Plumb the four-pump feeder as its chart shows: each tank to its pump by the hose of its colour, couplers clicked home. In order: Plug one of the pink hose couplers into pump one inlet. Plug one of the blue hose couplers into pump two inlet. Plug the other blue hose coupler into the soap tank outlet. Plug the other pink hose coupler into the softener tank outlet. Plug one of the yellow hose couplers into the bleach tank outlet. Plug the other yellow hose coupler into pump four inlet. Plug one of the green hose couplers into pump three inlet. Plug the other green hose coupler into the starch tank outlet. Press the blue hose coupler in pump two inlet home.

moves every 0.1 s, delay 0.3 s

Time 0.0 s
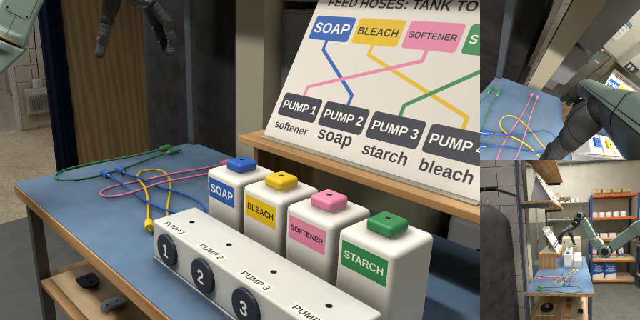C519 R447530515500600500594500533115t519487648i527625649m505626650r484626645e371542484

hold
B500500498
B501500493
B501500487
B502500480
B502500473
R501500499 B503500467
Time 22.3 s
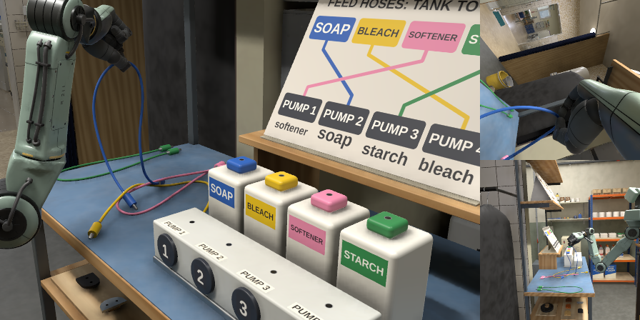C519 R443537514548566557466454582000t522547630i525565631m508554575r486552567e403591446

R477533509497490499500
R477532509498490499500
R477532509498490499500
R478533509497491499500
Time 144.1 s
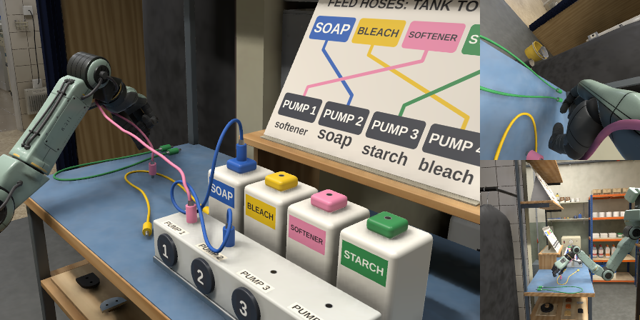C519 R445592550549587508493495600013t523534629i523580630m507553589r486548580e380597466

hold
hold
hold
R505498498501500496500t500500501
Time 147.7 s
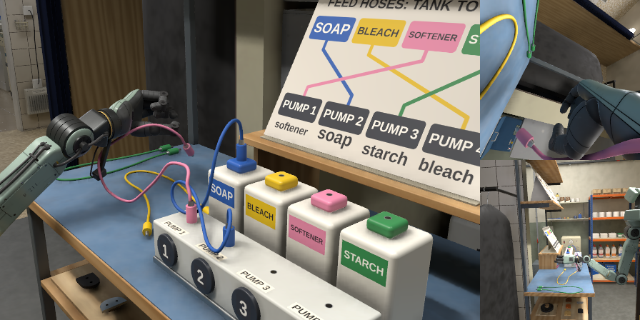C519 R467571529596512526478473594014t522533628i523580630m507553589r486548580e361610438

hold
hold
hold
R501501502499500501500
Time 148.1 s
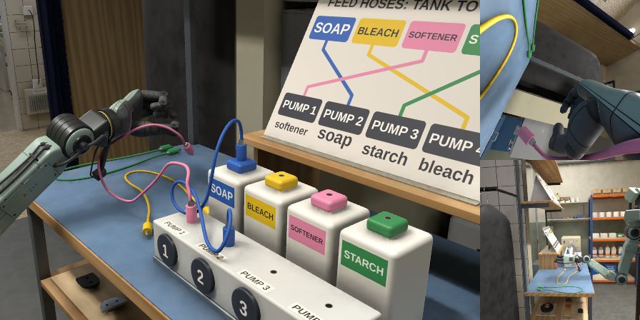C519 R467571529596512526478473594013t522534628i523580630m507553589r486548580e361610438

R503503504498500502500
R507508506497500504500
R511514508495500506500t500500499
R512518509494500507500
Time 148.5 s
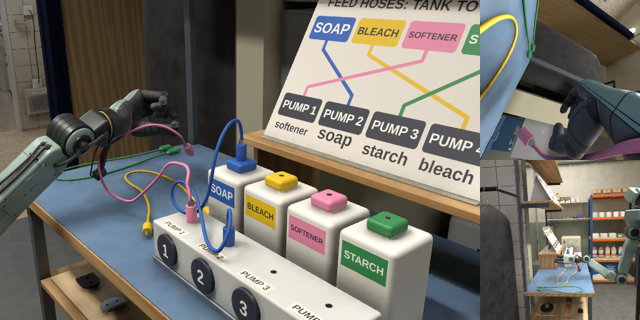C519 R467571529596512526478473594013t522534628i523579630m507553589r486548580e362610438

R511520509493500509500t499500499
R508523509492498510500
R504526510491496511500
R497527513490492511500
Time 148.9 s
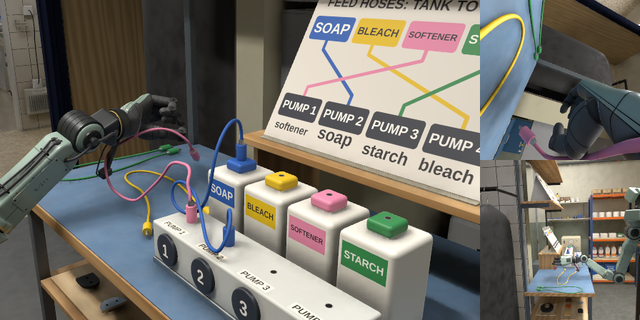C519 R472578533594522524480478596013t522534628i523580630m507553589r486548580e366609442

R489525516490487510500
R483516516494483507500
R479505516498481503500t500499500
R473501516499477501500
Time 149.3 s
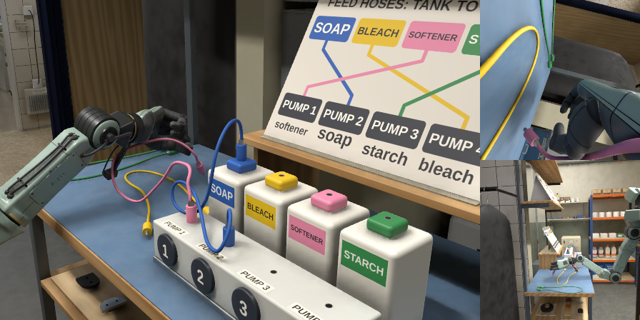C519 R473590537588540526477488596013t522534627i523579630m507553589r486548580e372606446

R467500516499474501500
R464499513500473501500t501500500
R465499510500474501500
R473500506500480501500
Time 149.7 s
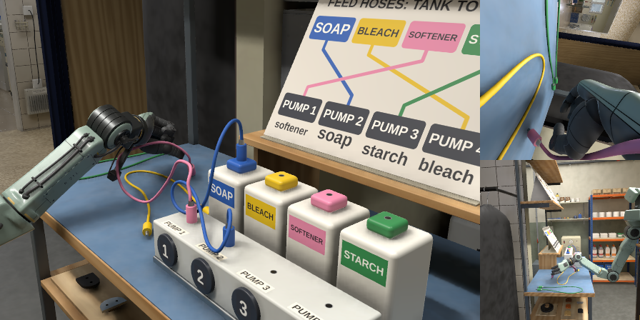C519 R463595546575547547450492586014t522533627i523579630m507553589r486548580e376605448

R482499503500487501500
R491499501500493501500
hold
hold
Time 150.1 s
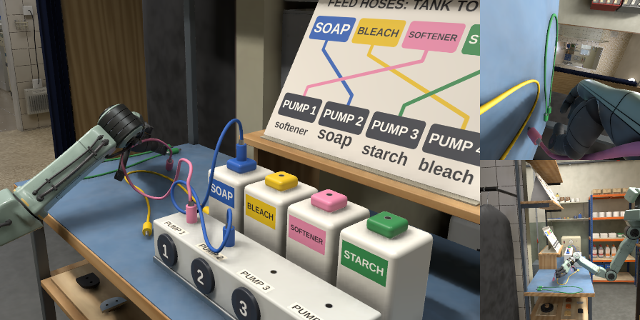C519 R447594551553547571423492563014t523533627i523579630m507553589r486548580e379603449

hold
R501501501500498500500
R503501502500496500500
R505501503500492500500t500500501
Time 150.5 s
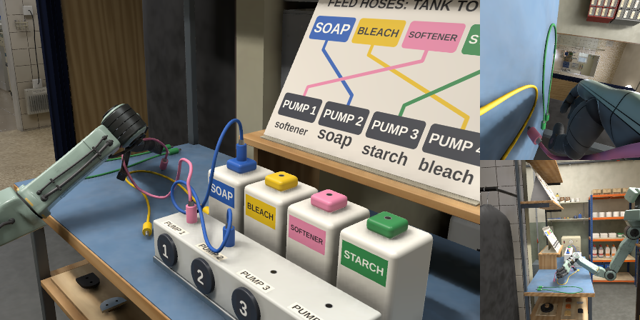C519 R445594552548547574419491558014t523533627i523579630m507553589r486548580e380603449

R507501505500489500500
R509502505500487500500
R509501505499485500500
R510501503499485500500
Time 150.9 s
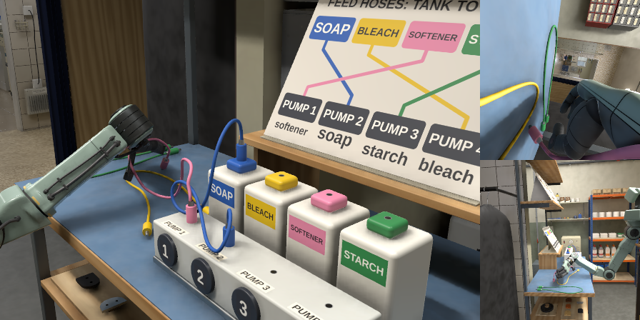C519 R446595553543547577416491553014t523533628i523579630m507553589r486548580e384601451

R510501502499485501500
R510501501500486501500
R509501500500488500500
R506501500499491500500
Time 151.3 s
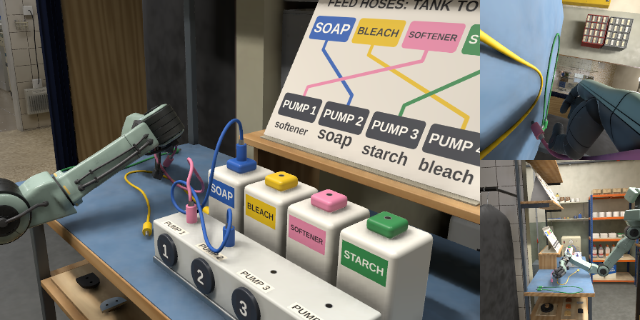C519 R449595555526547584406491533013t523533628i523579630m507553589r486548580e395593456

R503500500499495500500
hold
hold
hold
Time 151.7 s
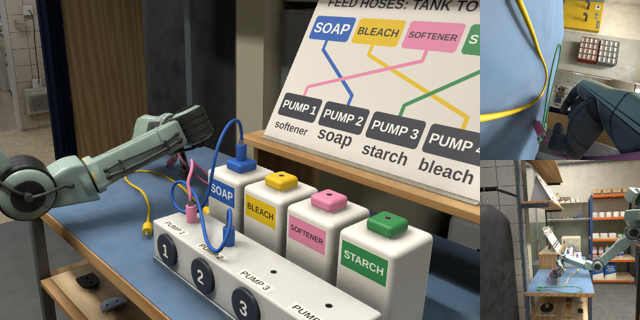C519 R452596555509547588402490515013t523533628i523579630m507553589r486548580e405584460

R501500500
hold
hold
hold
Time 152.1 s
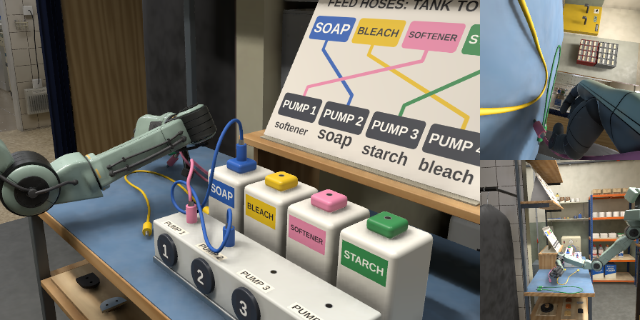C519 R452596555508547588401490514013t523533628i523579630m507553589r486548580e406583461

R500500500498501503500
R500500501496503508500
R501500502492507515500
R501499503488510521500
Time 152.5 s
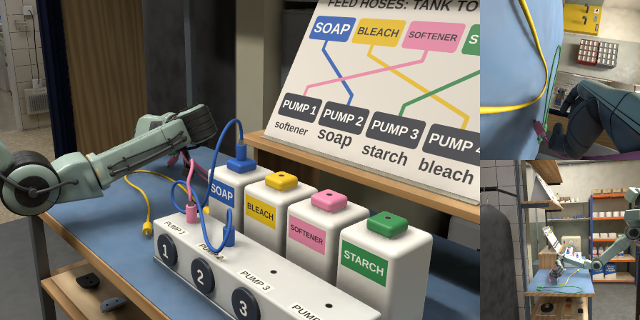C519 R452596555508547588401490514013t523533628i523579630m507553589r486548580e406583461

R500497503487511525500
R500497503486512528500
R500496504486512529500
R499494505486511530500
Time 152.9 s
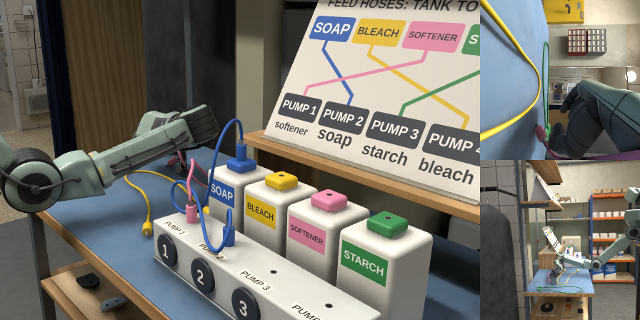C519 R453596556505556582406475523014t523533628i523579630m507553589r486548580e408582462

R499492505487511530500
R499491505487511530500
R499491505488509528500
R500490505490507525500
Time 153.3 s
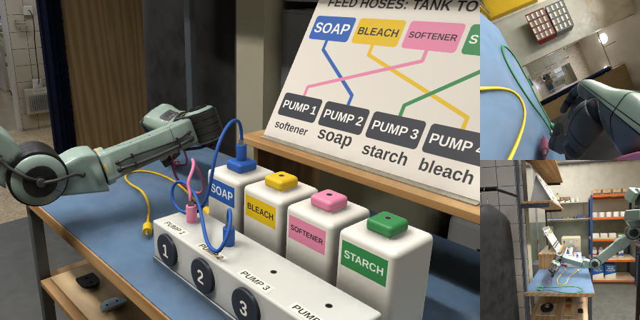C519 R452595557487573567434443549014t523533628i523579630m507553589r486548580e410579463

R500493504493505518500
R500495503496504511500
R500498501498502505500
hold
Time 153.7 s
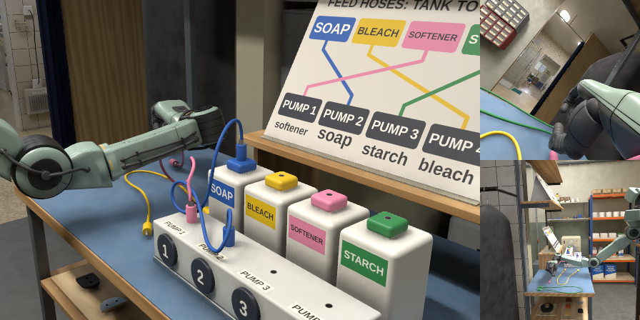C519 R451592559466574558466433566014t523533628i523579630m507553589r486548580e412576464

R500500500
hold
R500500500501500499500
R501500500503500496500
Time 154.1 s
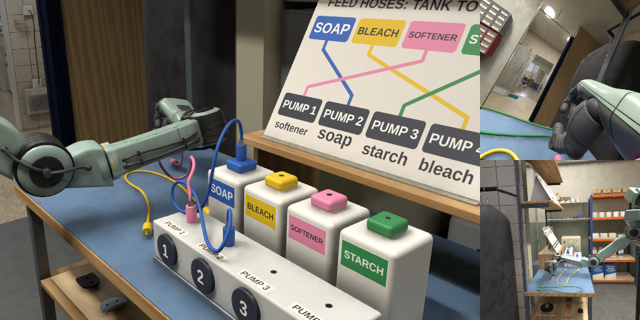C519 R450590560457572555479433571014t523533628i523579630m507553589r486548580e412576465

R502499502506499492500
R505498504512498484500
R509497507517498476500
R511496508520498472500
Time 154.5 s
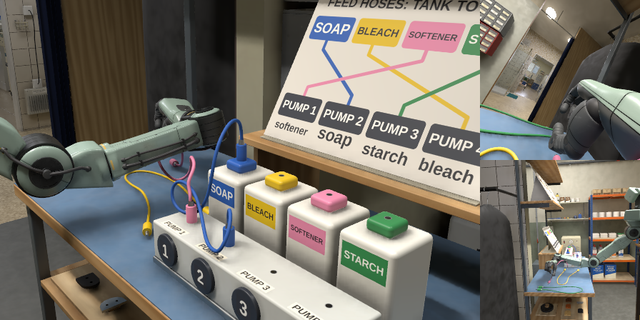C519 R451590560459572557477432570014t523533628i523579630m507553589r486548580e412576464

R512494508521499471500
R513491508520500471500
R513490509519501471500
R513489509518502472500
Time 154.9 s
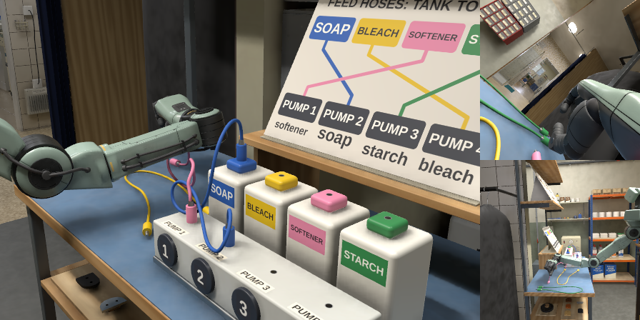C519 R454589563477568570456429555014t523533628i523579630m507553589r486548580e411576464

R513488508517503473500
R514487509516504474500
R516486510514505475500
R516485510512505477500
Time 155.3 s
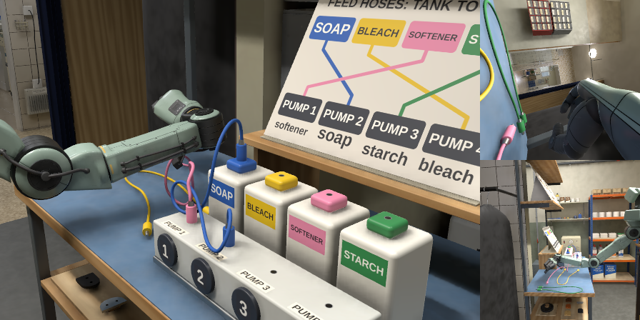C519 R462583568507545589424445534014t523533628i523579630m507553589r486548580e411577464

R514486509511505481500
R510490507508504486500
R506495504504503492500
R503498501
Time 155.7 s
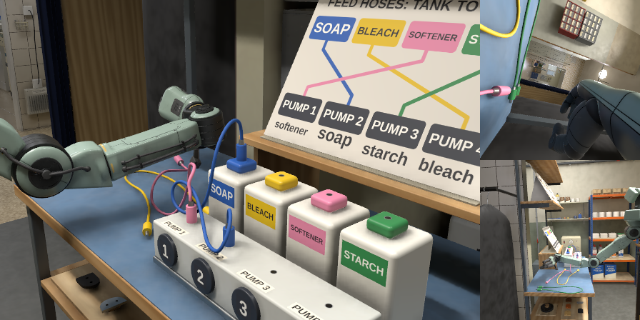C519 R470576572525518595409470530014t523533628i523579630m507553589r486548580e411576465

R501499500500500499500
hold
hold
hold
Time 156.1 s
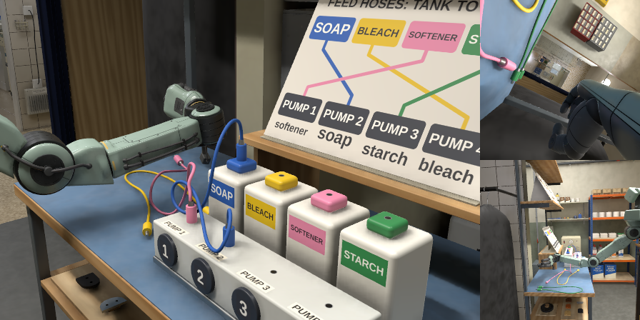C519 R473572574531507595407481532014t523533628i523579630m507553589r486548580e412575466

hold
R500501499498501503500
R499503498495503508500
R498504497491506513500
R498505497489508516500
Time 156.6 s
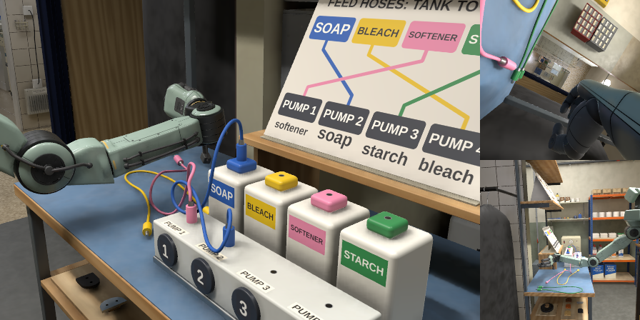C519 R473572574531507595407481532014t523533628i523579630m507553589r486548580e412575466

R498505497488509519500
R498506496488511522500
R497507495489513522500
R497507495490513522500
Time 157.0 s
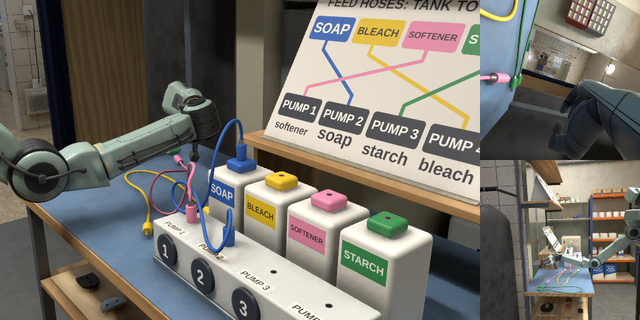C519 R473575573536524590414470542014t523533628i523579630m507553589r486548580e409579464

R497506496491514522500
R498505496492515522500
R498506495493515523500
R498506495493515523500
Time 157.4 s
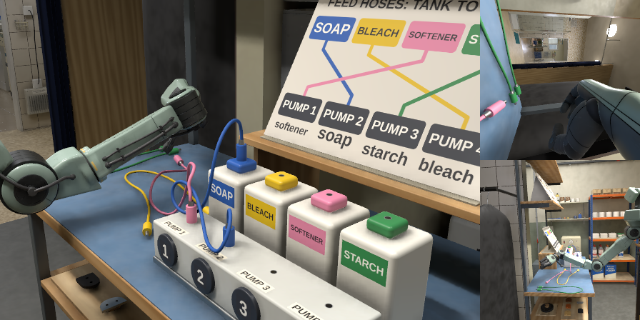C519 R472579570538552577437453562014t523533628i523579630m507553589r486548580e404584463

R498506495494515522500
R497506495494516522500
R497507495494516522500
R498506495494516521500
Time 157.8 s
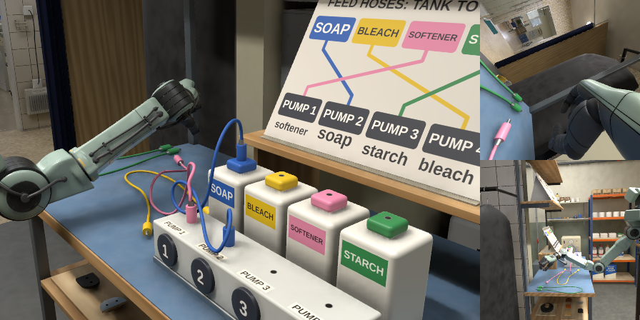C519 R471582568532572561472445579014t523533628i523579630m507553589r486548580e400587463

R498506495495517521500
R497506495495518521500
R497507494495518520500
R498507494495519520500
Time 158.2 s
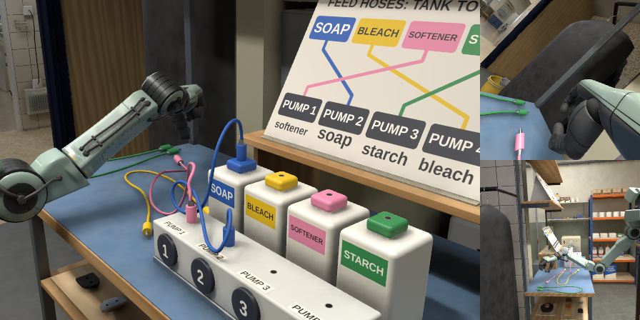C519 R469586565518586548510450586014t523533628i523579630m507553589r486548580e398588464

R497508494495520519500
R497509494495520518500
R497511494496521516500
R497511495497521514500
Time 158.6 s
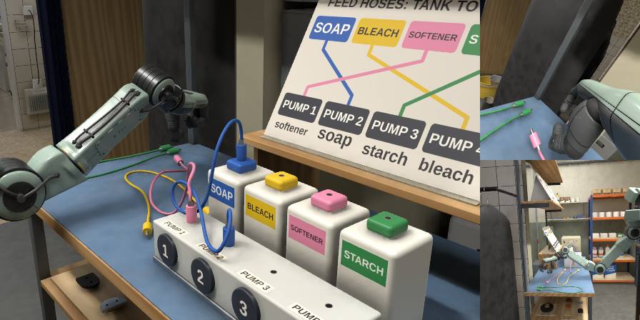C519 R468589562504592540544463582014t523533628i523579630m507553589r486548580e397588466

R497512496498518512500
R498512496498515509500
R498512498498510506500
R499511499499506503500
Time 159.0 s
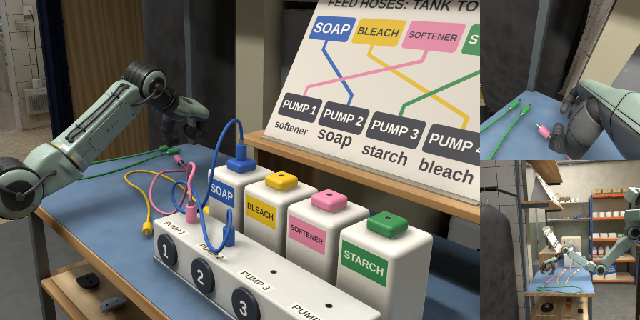C519 R466594559489593535578485561014t523533628i523579630m507553589r486548580e394589468

R500507499
hold
hold
hold
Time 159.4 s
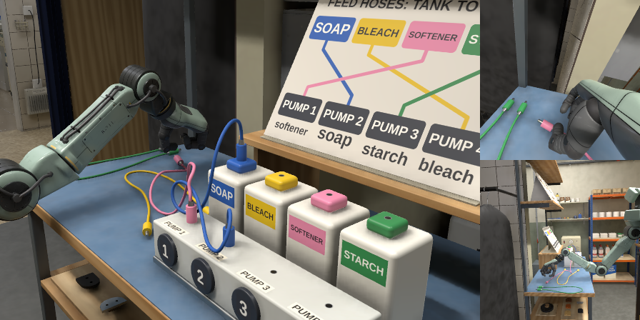C519 R465599558486592536588495547014t523533628i523579630m507553589r486548580e392590468

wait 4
R498501503504500502500
R496503506508500504500
R496507507509500505500
R496509507509500505500
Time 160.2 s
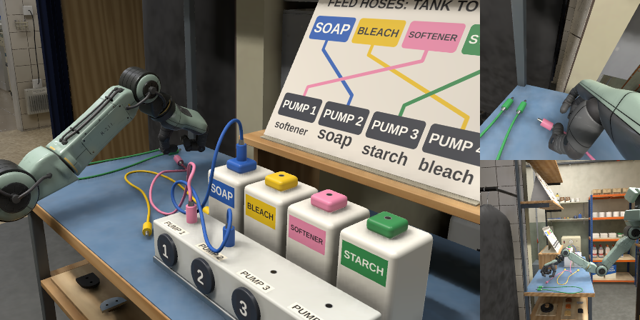C519 R465600558486592536588495547014t523533628i523579630m507553589r486548580e392590468

R495512507509500504500
R495515506508500504500
R497515504505500503500
R499513501
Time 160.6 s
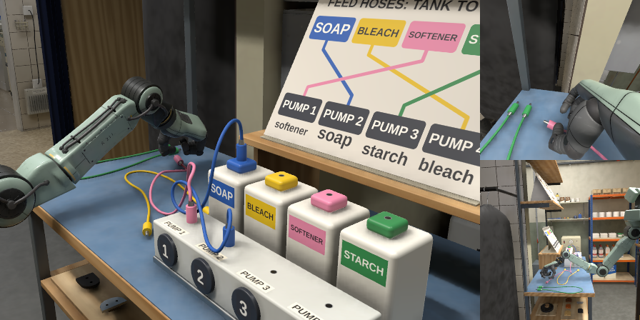C519 R463602561480586547588495546014t523533628i523579630m507553589r486548580e391592465

R500511500
R500509500
R500505500
hold
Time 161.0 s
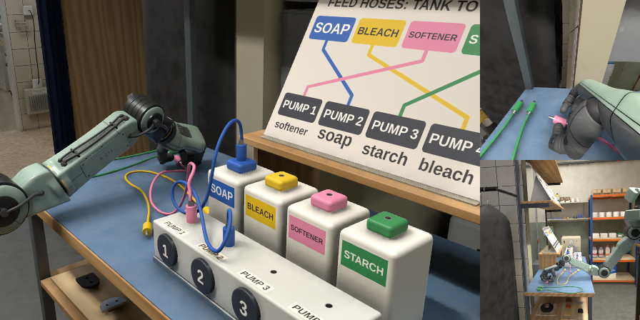C519 R461608564477581553589495546014t523533628i523579630m507553589r486548580e389594463

hold
Rt500503500i500497500
Rt499505500i500495500
hold
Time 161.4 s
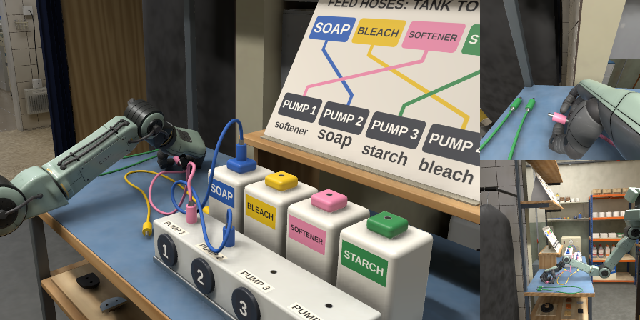C519 R462610564477581553589495546014t523533628i523579630m507553589r486548580e388595462

Rt500503500i501495500
Ri500495500
Ri500495500
Rt500497500i500499500
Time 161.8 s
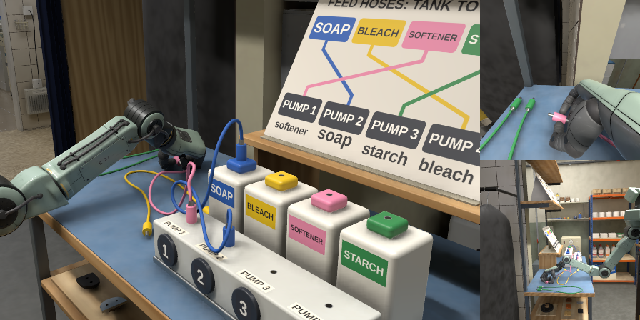C519 R462610564477581553589495546008t522537628i524576630m507553589r486548580e388595462

Rt501507497i502492496m500500498r500500498
R500501500t502516492i503484491m501500496r500500496
Rt503522489i504480488
R500498500i504481489m500500496r500500496
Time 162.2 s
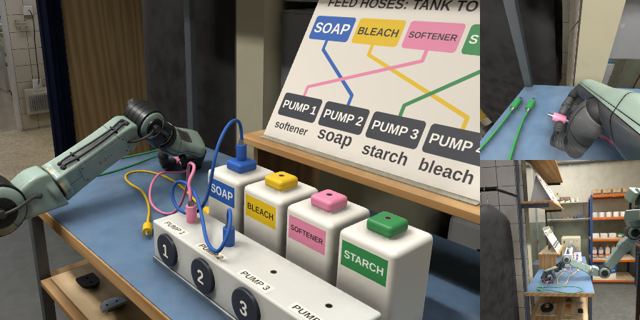C519 R462610564477581553589495546006t522538629i524572631m507553589r486548580e388595462

R500495500t503521490i504481489m500500496r500500497
R500491500m500500496r500500497
R500487500m500500496r500501497
R500485500m500500496r500501497
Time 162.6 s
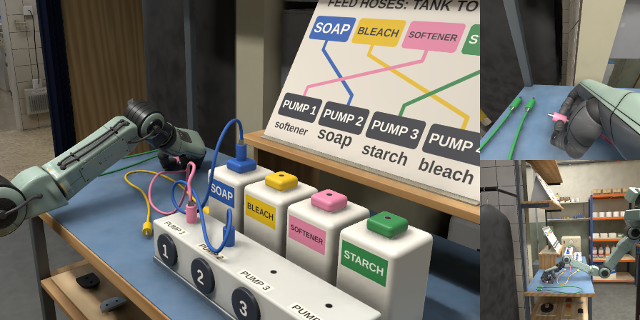C519 R462610564477581553589495546002t522540627i524569629m508553585r486548576e388595462

R500485500
R500488500m500500497r500501497
hold
Rm500501498r500501498
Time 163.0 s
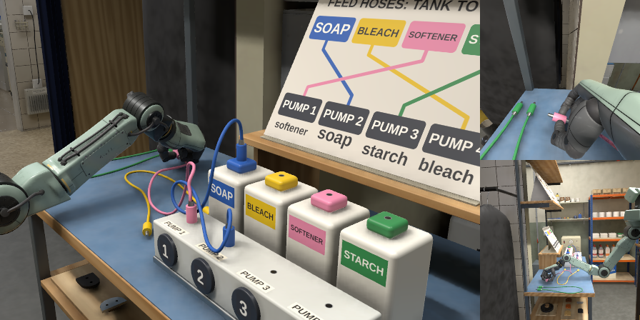C519 R461605564477581553589495546002t522540628i525569630m508553580r486549571e389594463

hold
Rr500501499
R500495499
R500487497500499499500
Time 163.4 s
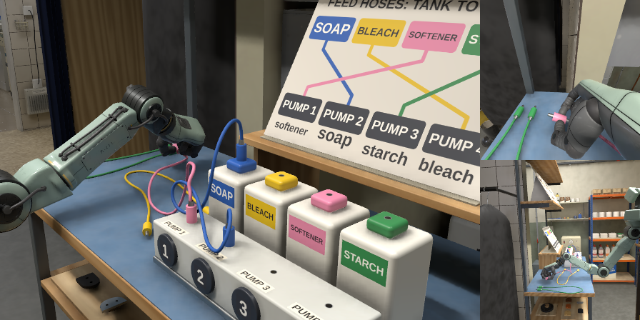C519 R461602564477581553589495546002t522540628i525569630m508553576r486550568e390593464

R500477490500498497500
R499469480500497494500
R499465470499496491500
R499465462499495490500
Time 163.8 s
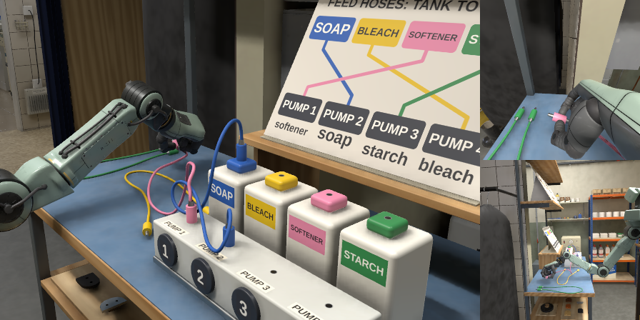C519 R461599563477582553588494547002t522540628i525569630m508554576r486551568e390593464

R500466458499494489500
R500469456499494488500
R501472453498494488500
R502473452498494488500
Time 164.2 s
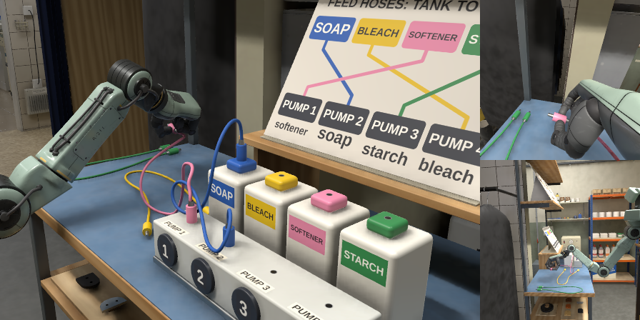C519 R461583548486585551584482552002t522540628i525569630m508554576r486551568e391594460

R503474452498494487500
R504476452498494487500
R505478451497494487500
R507479451497495486500
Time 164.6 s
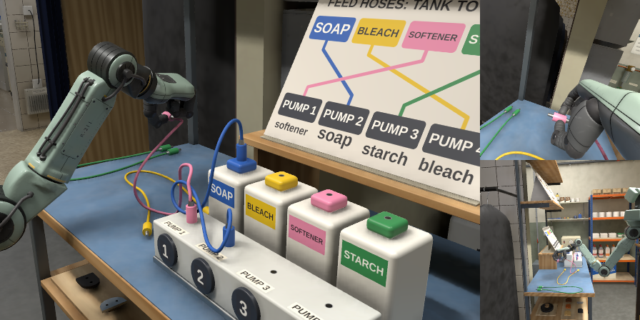C519 R462572530498587549575469558002t522540628i525569630m508554576r486551568e393596452

R508480450497495486500
R508481450497495486500
R510481450496495486500
R512482450496495485500
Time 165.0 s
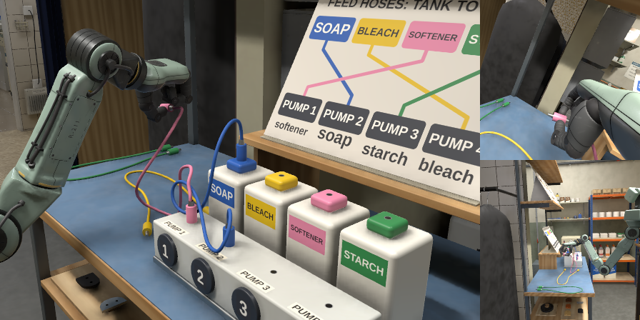C519 R466561506515587547561455565002t522540628i525569630m508554576r486551568e396597443

R513484450495495485500
R514485450495496485500
R516486451495496484500
R518487451494496484500
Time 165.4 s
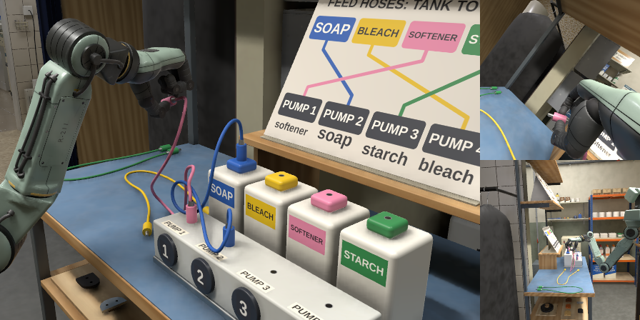C519 R471553483532584543544446572002t522540628i525569630m508554576r486551568e400595431

R520488452493497484500
R522490453493497484500
R524492454492498484500
R526494455491498484500
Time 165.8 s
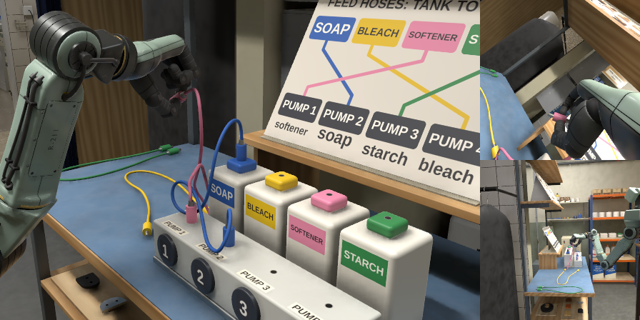C519 R478546461549578539526444579002t522540628i525569630m508554576r486551568e404593419

R529495457490498483500
R533498459489498483500
R536502462488498484500
R539505465487499484500
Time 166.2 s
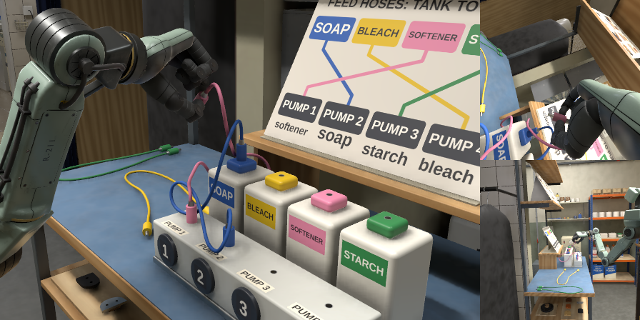C519 R490542441566568532509450586002t522540628i525569630m508554576r486551568e408589408

R541508469487499484500
R543511474486499484500t503522489i504480489
R545516480486499485500
R545521486486499486500
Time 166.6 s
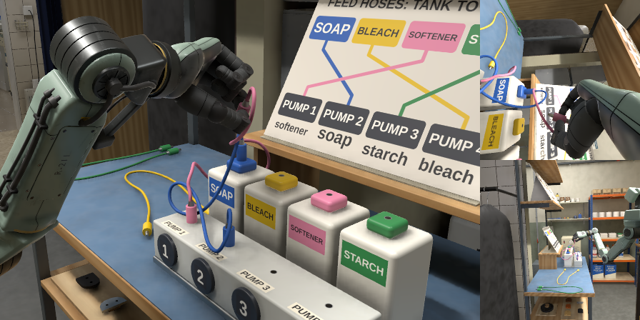C519 R507543424581554524495466594002t522540628i525569630m508554576r486551568e411583400

R540524492489500489500
R531523498493501493500
R521521501t504522488i504479487
R511517502499500499500
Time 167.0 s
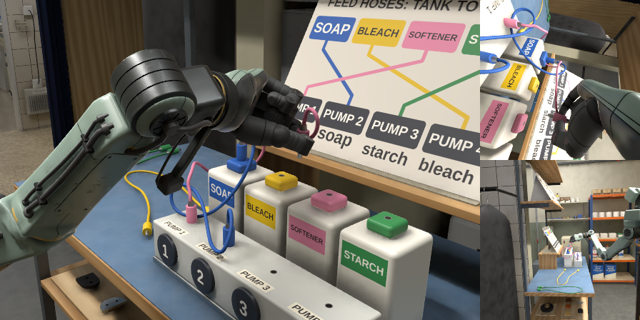C519 R527550415590540517487487598002t521540628i525569630m508554576r486551568e416578398

R504511501
hold
hold
hold
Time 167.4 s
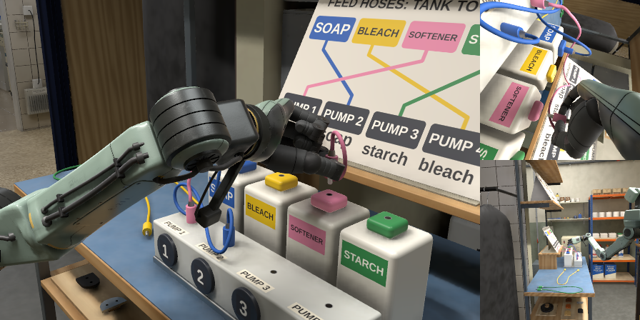C519 R535559415592537515487492599002t521540628i525569630m508554576r486551568e418577400

hold
R500504501502501499500
R500507501504500497500
R500507500504500498500
